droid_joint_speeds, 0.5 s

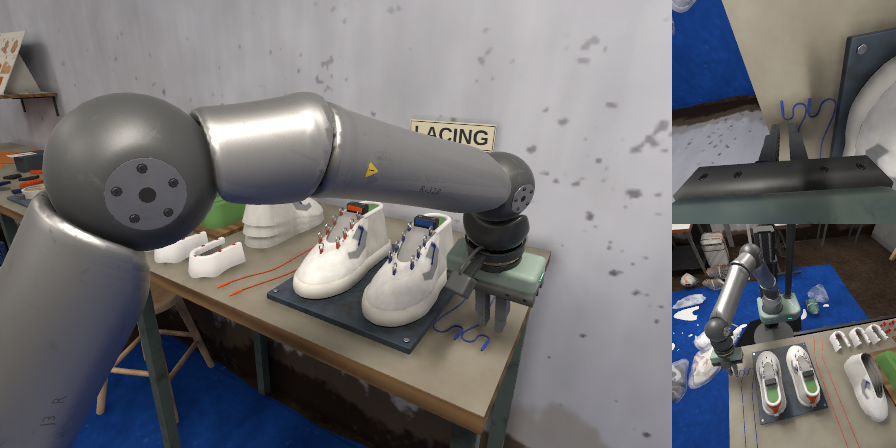R joints 32 25 6 80 5 58 -24, 600 -261 38, 31 -3 -95, 8 100 0, 12. Torso joints 284. Base. Camera 69 -349 374, 77 52 -36, 56 -83 0

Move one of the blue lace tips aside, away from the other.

[-0.11, 0.19, -0.07, -0.32, -0.17, 0.55, 0.12, 0.89, 0.000, 0.000, 0.000, 0.000]
